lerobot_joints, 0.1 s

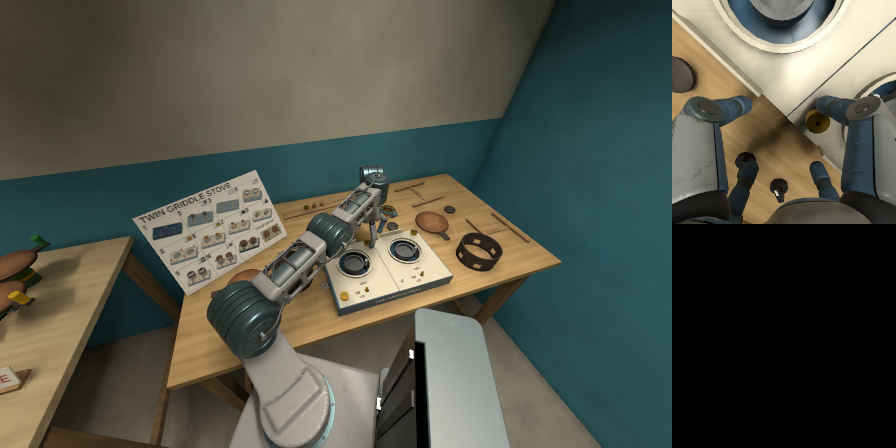R joints 36 82 73 17 -46 90 -103, -7 -586 73, 0 0 -100, 86 51 0, 110, tips 0 -65 158, 65 0 157, 0 64 157, -64 0 158. Torso joints 595. Base. Head -77 42. Camera -44 82 724, 17 -72 -67, -97 -22 0
{"j1.pos": 35.9, "j2.pos": 82.1, "j3.pos": 73.3, "j4.pos": 16.5, "j5.pos": -45.9, "j6.pos": 90.1, "j7.pos": -102.8, "grip.pos": 68, "thumb_x.pos": 0.0, "thumb_y.pos": -64.5, "thumb_z.pos": 157.8, "index_x.pos": 64.8, "index_y.pos": 0.0, "index_z.pos": 157.1, "middle_x.pos": 0.0, "middle_y.pos": 64.3, "middle_z.pos": 157.4, "ring_x.pos": -64.0, "ring_y.pos": 0.0, "ring_z.pos": 157.6, "t1.pos": 595.4, "forward.pos": 0.0, "left.pos": 0.0, "turn_left.pos": 0.0, "pan.pos": -77.0, "tilt.pos": 42.3}

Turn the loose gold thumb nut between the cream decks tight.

{"j1.pos": 34.3, "j2.pos": 80.6, "j3.pos": 73.1, "j4.pos": 16.9, "j5.pos": -44.5, "j6.pos": 90.0, "j7.pos": -100.5, "grip.pos": 69, "thumb_x.pos": 0.0, "thumb_y.pos": -64.1, "thumb_z.pos": 157.8, "index_x.pos": 65.9, "index_y.pos": 0.0, "index_z.pos": 157.3, "middle_x.pos": 0.0, "middle_y.pos": 64.2, "middle_z.pos": 157.4, "ring_x.pos": -63.8, "ring_y.pos": 0.0, "ring_z.pos": 157.6, "t1.pos": 595.4, "forward.pos": 0.2, "left.pos": 0.0, "turn_left.pos": 0.1, "pan.pos": -77.0, "tilt.pos": 42.3}
